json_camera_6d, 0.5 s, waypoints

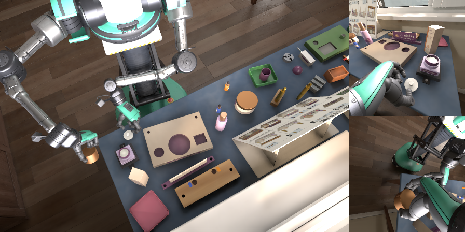R -335 145 953, 11 78 62, 12 -63 77, 51, tips 15 13 124, 24 79 125, 6 80 126, -10 43 56, -22 41 51. L -202 69 1079, -16 80 57, -93 -31 18, 21, tips 16 -20 107, 17 -69 108, 7 -44 74, -10 -40 66, -21 -39 59. Base. Camera 1026, -5 -41 -91
{"right": {"position": [-0.335, 0.145, 0.953], "rotation": [-0.987, 0.015, 0.162, 0.117, -0.627, 0.770], "gripper": 0.051, "thumb": [0.015, 0.013, 0.124], "index": [0.024, 0.079, 0.125], "middle": [0.006, 0.080, 0.126], "ring": [-0.010, 0.043, 0.056], "little": [-0.022, 0.041, 0.051]}, "left": {"position": [-0.202, 0.069, 1.079], "rotation": [-0.325, 0.505, -0.800, -0.932, -0.313, 0.181], "gripper": 0.021, "thumb": [0.016, -0.020, 0.107], "index": [0.017, -0.069, 0.108], "middle": [0.007, -0.044, 0.074], "ring": [-0.010, -0.040, 0.066], "little": [-0.021, -0.039, 0.059]}, "base": [0.000, 0.000, 0.000]}

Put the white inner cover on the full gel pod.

{"right": {"position": [-0.335, 0.145, 0.953], "rotation": [-0.987, 0.015, 0.162, 0.117, -0.627, 0.770], "gripper": 0.036, "thumb": [0.016, 0.032, 0.121], "index": [0.023, 0.069, 0.124], "middle": [0.006, 0.069, 0.123], "ring": [-0.010, 0.043, 0.056], "little": [-0.021, 0.041, 0.052]}, "left": {"position": [-0.203, 0.066, 1.083], "rotation": [-0.306, 0.509, -0.804, -0.941, -0.292, 0.173], "gripper": 0.016, "thumb": [0.017, -0.025, 0.106], "index": [0.017, -0.066, 0.107], "middle": [0.006, -0.044, 0.074], "ring": [-0.010, -0.040, 0.067], "little": [-0.021, -0.039, 0.060]}, "base": [0.000, 0.000, 0.000]}
